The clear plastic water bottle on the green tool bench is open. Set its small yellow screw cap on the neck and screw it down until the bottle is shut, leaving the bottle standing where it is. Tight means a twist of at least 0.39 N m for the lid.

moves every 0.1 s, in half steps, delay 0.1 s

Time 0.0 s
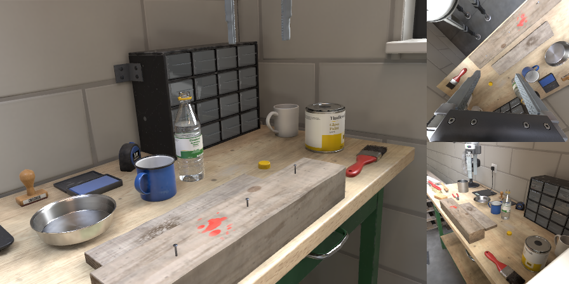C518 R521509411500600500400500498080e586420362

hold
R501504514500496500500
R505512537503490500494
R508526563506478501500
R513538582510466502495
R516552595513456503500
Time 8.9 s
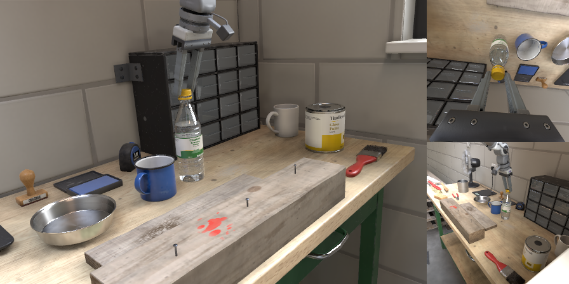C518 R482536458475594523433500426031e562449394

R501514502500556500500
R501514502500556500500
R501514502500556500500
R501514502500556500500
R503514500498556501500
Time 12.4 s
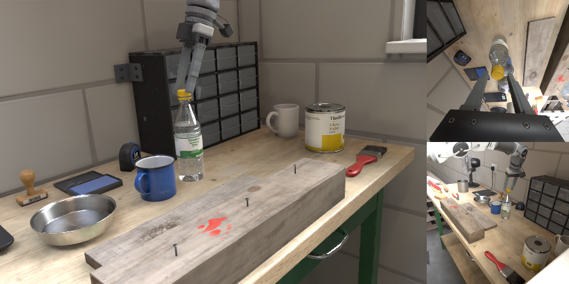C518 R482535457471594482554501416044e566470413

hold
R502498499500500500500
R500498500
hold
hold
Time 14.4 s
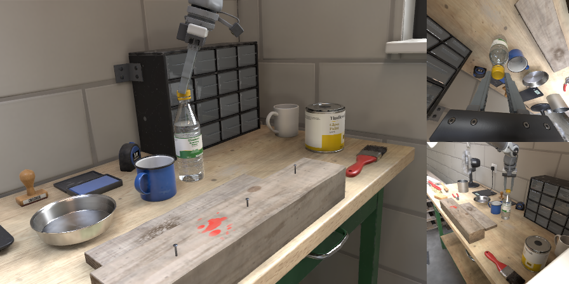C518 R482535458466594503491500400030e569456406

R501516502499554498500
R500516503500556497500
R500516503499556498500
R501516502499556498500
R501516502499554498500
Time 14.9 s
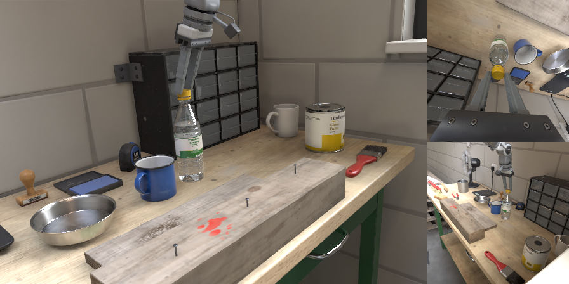C518 R482535458471594518446500416030e565450398

R501516502500556497500
R501516502499556498500
R501518502499556498500
R501526502499556498500
R503532500497554497500
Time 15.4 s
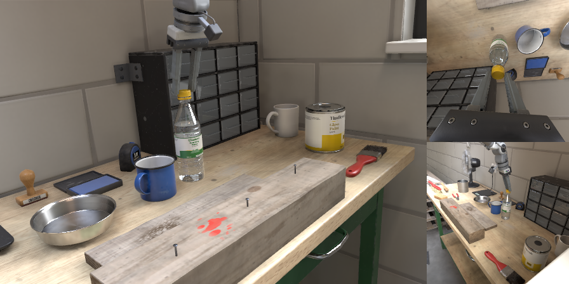C518 R482535458483594530414500449030e557449389

R503540500497550497500
R503546500495544497500
R503548500495540497500
R503550500495538497500
R504550499495536497500
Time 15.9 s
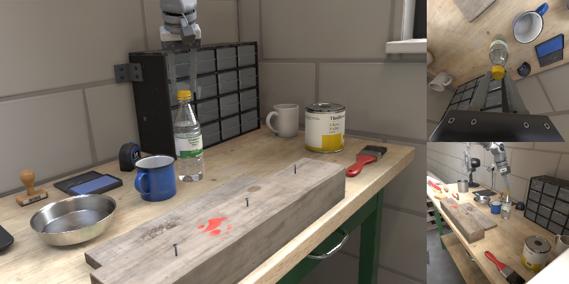C518 R482536458494594534401500483030e549454385

R504552499495536497500
R506552501495538497500
R506552501495538497500
R507552499493538495500
R507552499493538495500
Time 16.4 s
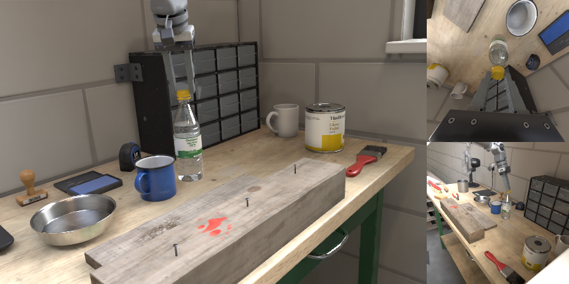C518 R482536458504594535401498516031e544459383

R507552499493536495500
R506550498493528498500
hold
hold
hold
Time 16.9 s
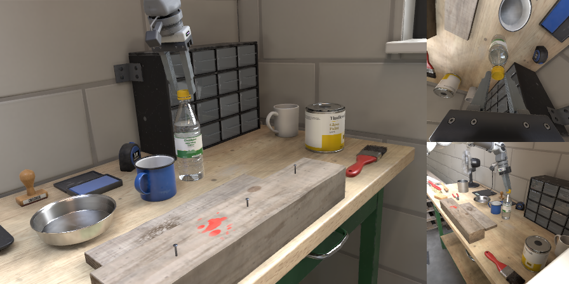C518 R483536459511594533406498535030e541466385

R503534497495504497500
R503520497
R502512499497502497500
R502506499499502498525
R502504499
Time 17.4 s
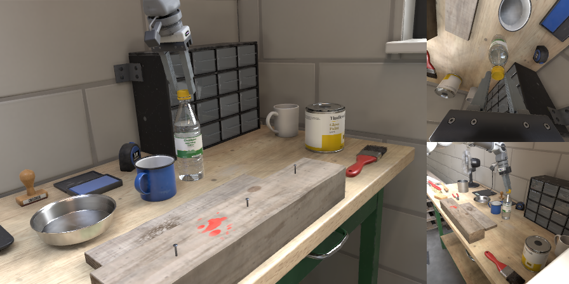C518 R483536459512594533407499536032e541466384

R500500500
hold
R499498498499500498503
R499488496
R501474489500500500508
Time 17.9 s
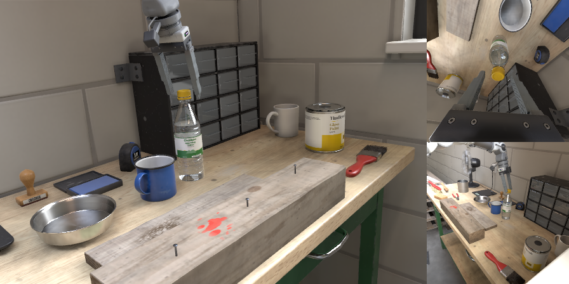C518 R483536458513594532407500537058e540467385

R510454474
R521440462500500500506
R533438455
R540448454500500500503
R538462461
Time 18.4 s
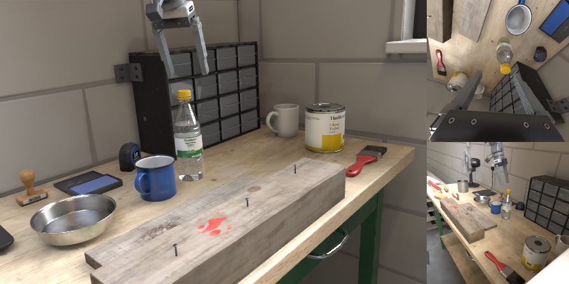C518 R487524450512594532407500537075e545455378

R531474472
R519488485
hold
hold
hold
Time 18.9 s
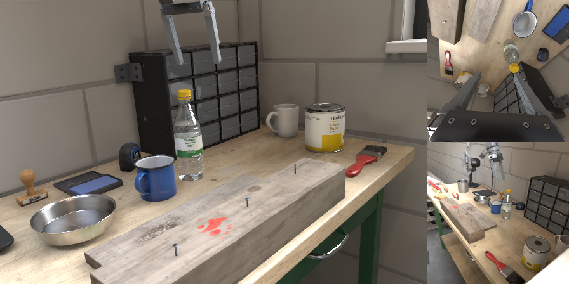C518 R493519445512594532407500537075e550444372

hold
hold
hold
hold
hold
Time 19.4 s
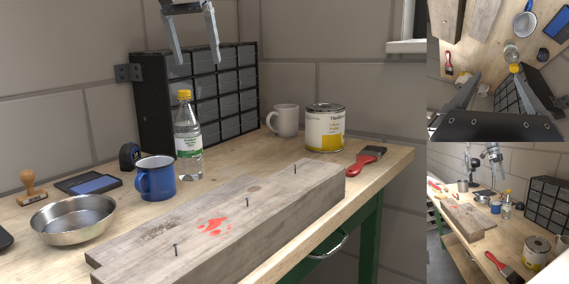C518 R493519445513594532407500537075e550444372

hold
hold
hold
hold
hold
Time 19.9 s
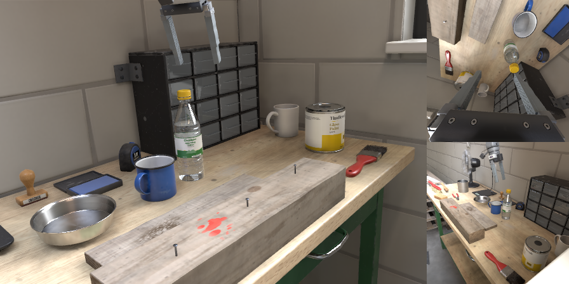C518 R493519445513594532407500537075e550444372

done
